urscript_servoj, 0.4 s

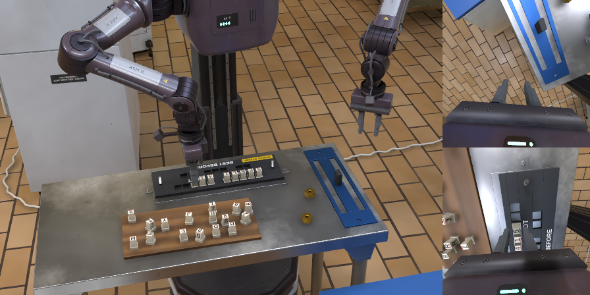R joints 78 59 -112 122 -64 -22 69, 321 -222 55, 0 0 -100, -99 17 0, 28. L joints 101 63 -123 113 -67 -4 -85, 405 296 119, 0 0 -100, -68 -73 0, 34. Torso joints 877. Base. Camera 1735 -615 1118, -79 27 -55, 35 94 -4
servoj([1.3580, 1.0351, -1.9575, 2.1380, -1.1254, -0.3903, 1.2049]) # right
rq_move(190) # right
servoj([1.7704, 1.1047, -2.1448, 1.9768, -1.1689, -0.0695, -1.4891]) # left
rq_move(176) # left
set_torso([0.877])
set_base([0.000, 0.000, 0.0000])

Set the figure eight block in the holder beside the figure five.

servoj([1.4207, 0.9621, -1.8768, 2.0353, -1.2171, -0.2657, 1.2076]) # right
rq_move(199) # right
servoj([1.7693, 1.1022, -2.1448, 1.9729, -1.1680, -0.0679, -1.4902]) # left
set_base([0.000, 0.000, -0.0002])
